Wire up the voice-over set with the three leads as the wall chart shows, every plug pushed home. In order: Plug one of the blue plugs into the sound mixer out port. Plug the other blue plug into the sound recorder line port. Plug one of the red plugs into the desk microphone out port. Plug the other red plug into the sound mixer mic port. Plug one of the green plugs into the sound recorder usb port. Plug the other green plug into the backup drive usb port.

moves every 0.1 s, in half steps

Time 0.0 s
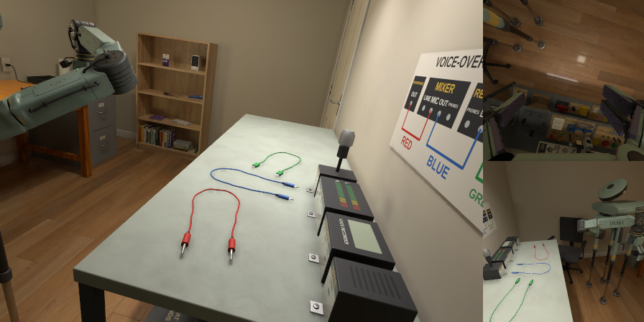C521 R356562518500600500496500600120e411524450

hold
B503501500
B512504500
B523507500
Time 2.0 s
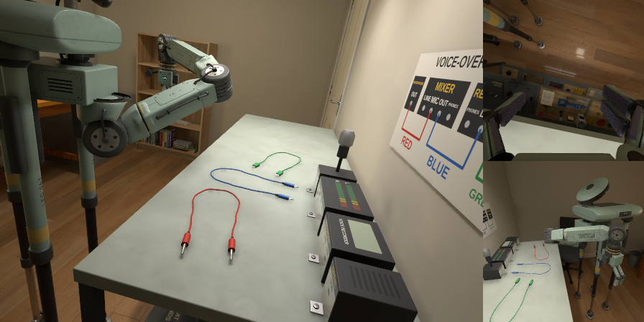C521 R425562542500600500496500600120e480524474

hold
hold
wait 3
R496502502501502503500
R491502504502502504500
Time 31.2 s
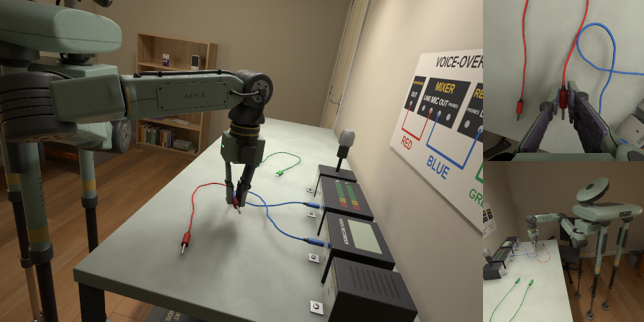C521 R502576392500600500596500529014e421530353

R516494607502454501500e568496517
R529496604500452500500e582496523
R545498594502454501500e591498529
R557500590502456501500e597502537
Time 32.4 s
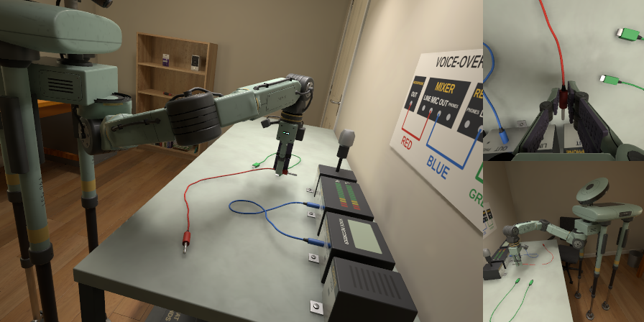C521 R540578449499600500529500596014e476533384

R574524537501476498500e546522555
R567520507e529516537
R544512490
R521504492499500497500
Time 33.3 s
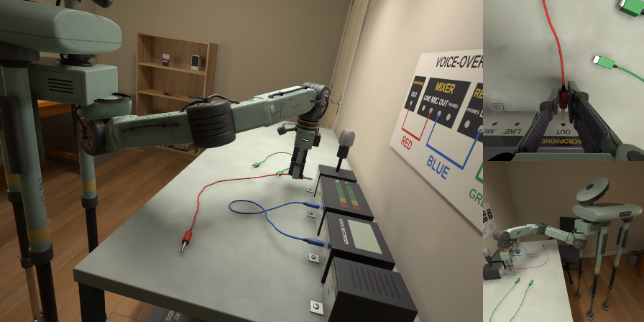C521 R552581450500600500522500598014e484536393

hold
R508500498
R515500498
R521500497
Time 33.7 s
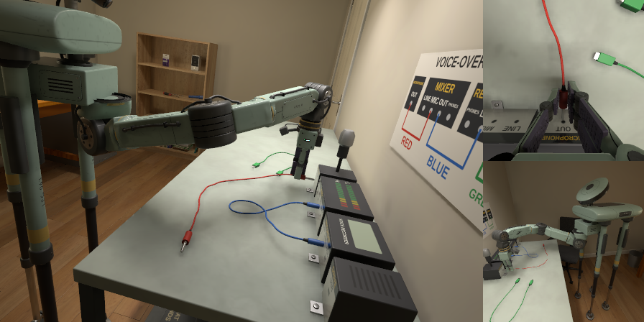C521 R554581450499600500522500598014e485537394

R521500497
R521500497
R522500495
R523500493
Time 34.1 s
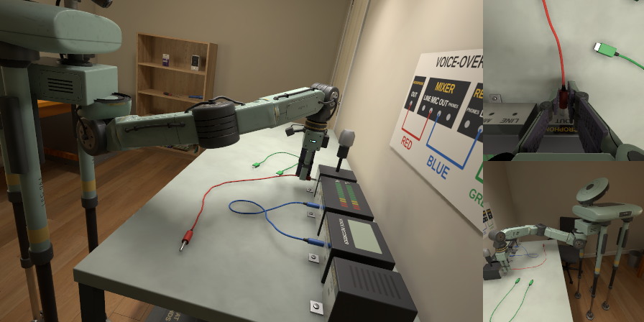C521 R558581449499600500522500598014e487538397

R528502494499500497500
R528502494
R530502493
hold
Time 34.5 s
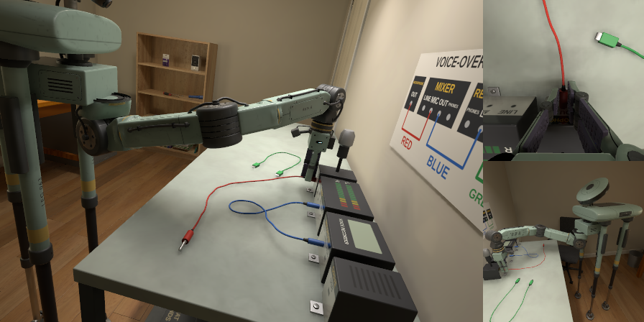C521 R562581448498600500522500598014e488538401

hold
hold
R504500498
R498500499
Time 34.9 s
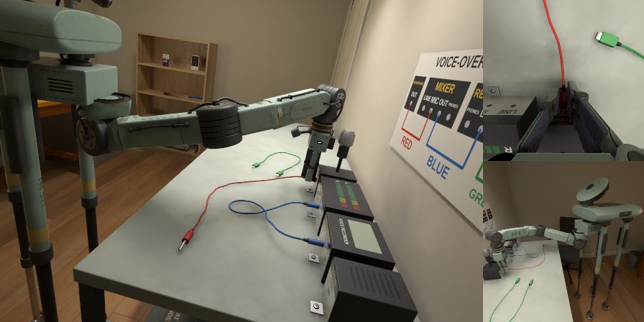C521 R562581448499600500521500598014e488539400

R497500501
hold
hold
R500500500500500500518
hold
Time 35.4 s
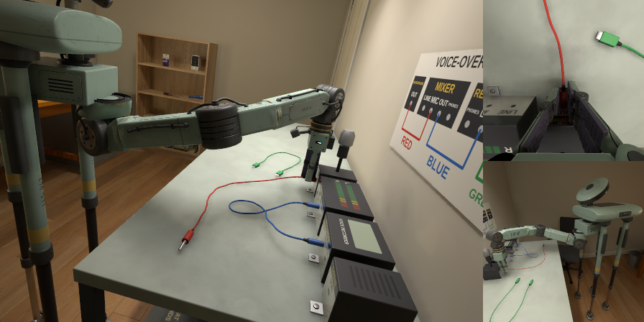C521 R562581448500600500521500598014e488539400

hold
hold
hold
hold
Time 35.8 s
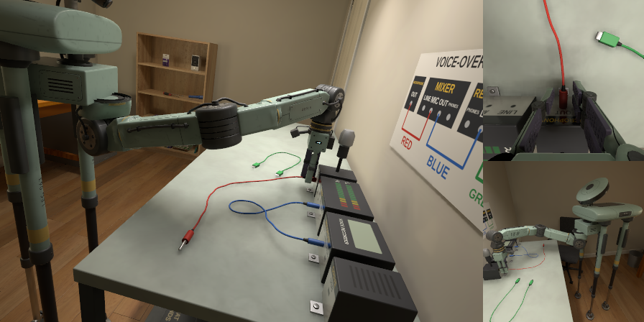C521 R562581448500600500521500598032e488539400

hold
hold
R492490502
R479476503500502500500e489480491
R459460498500506500500e477468476
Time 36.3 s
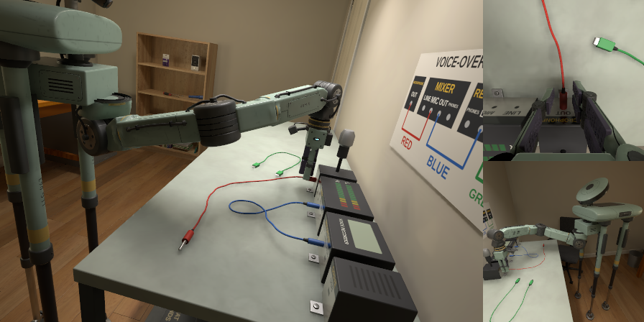C521 R559578449500600500522500597032e487537399

R442454487500512500500
R432468462500524500500
R429486436502534501500
R428496424501540503500e433486418
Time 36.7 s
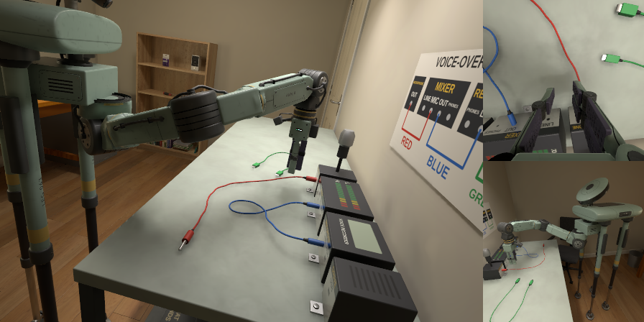C521 R544572439501600500541499591032e477532386

R429500422501542503500e428484424
R429500422501542503500
R430500423501542503500
R430500420501544503500
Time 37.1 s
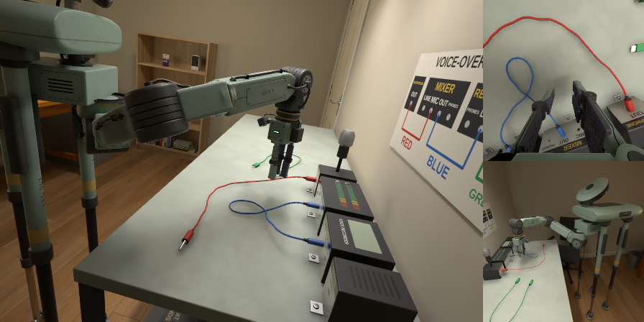C521 R529572423501600500567500574032e461529370

R428500419501544503500e411492442
R427500421499542502500e407490449
R429500422499542502500e405490456
R427500421501544503500
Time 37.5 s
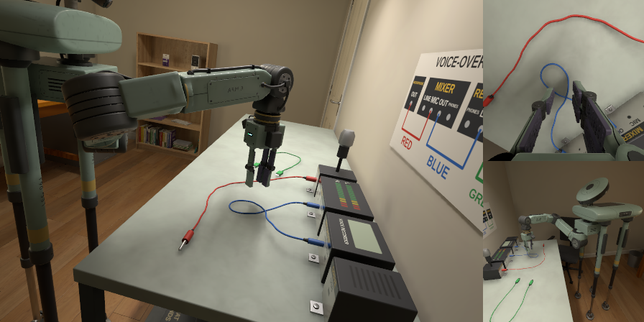C521 R514572407501600500586500550032e442528360

R428500419502544501500
R428500419500542500500
R430500423499542502500e403498481
R430504423501542503500e401498488
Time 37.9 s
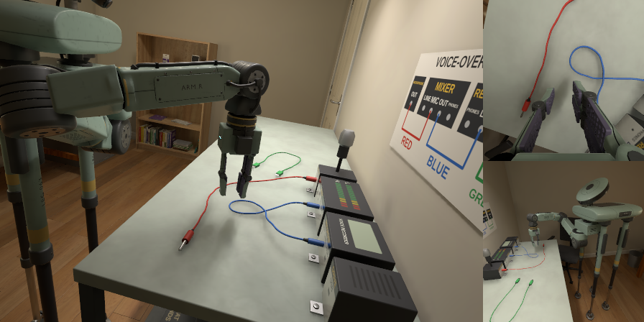C521 R498572390501600500598499521032e420528353

R429508422501542503500
R430516423499542502500
R436524429499540502500
R450536445499534502500
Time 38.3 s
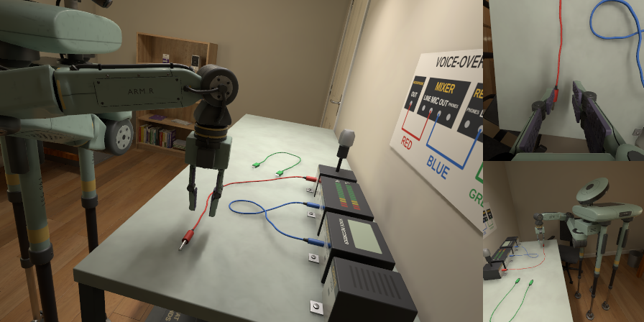C521 R484577375500600500600500491032e399530352

R466544464500524500500
R485534483500514500500e476508501
R494518491
R499506497499502502500
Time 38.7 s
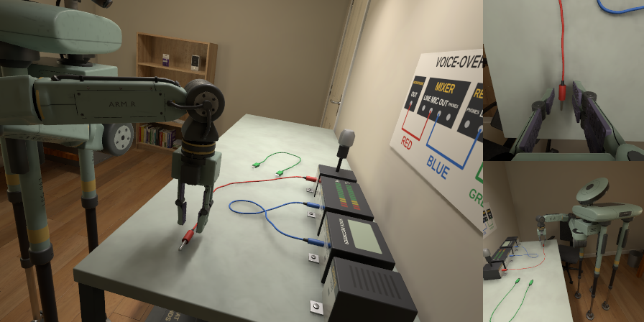C521 R481583371500600500598500482032e393533352

R498502499
hold
hold
hold
R500512500500502500500
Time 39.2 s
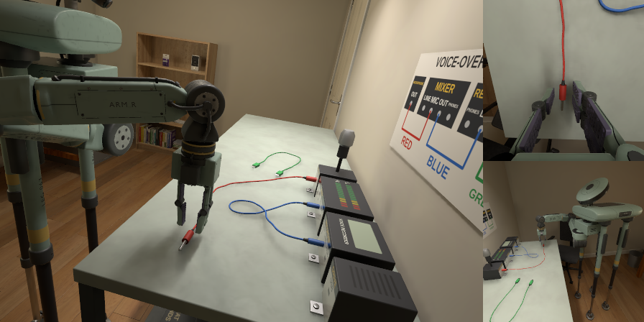C521 R480583371500600500598500481032e393533352

R498526499500504500500
R497534501500504500500
R497532501500504500500
hold
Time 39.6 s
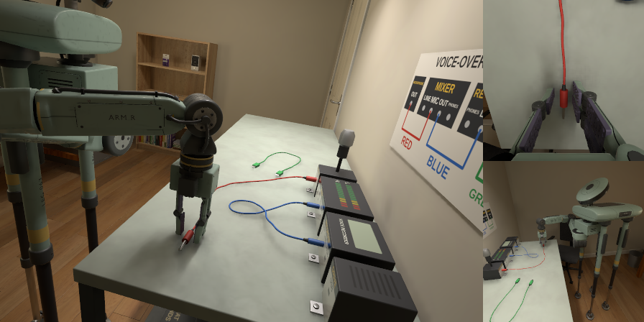C521 R480589371500600500598500478032e392535352

R500506500
hold
R500500500500500500468
hold
hold
